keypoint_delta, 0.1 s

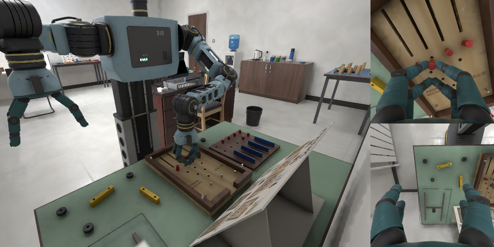R -316 177 383, 0 100 0, 74 0 67, 112, tips 19 -66 131, 19 66 131, -19 66 131, -19 -66 131. L -3 415 582, 1 100 0, 96 -1 27, 8, tips 19 11 130, 19 -13 131, -19 -5 128, -19 6 128. Base. Camera 1256, -1 41 91, 100 2 0

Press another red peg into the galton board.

R500500500499500500499500500i500500500r500500500 L500501501493499496507499500t500485493i500525487m500516491r500484491 B500500500
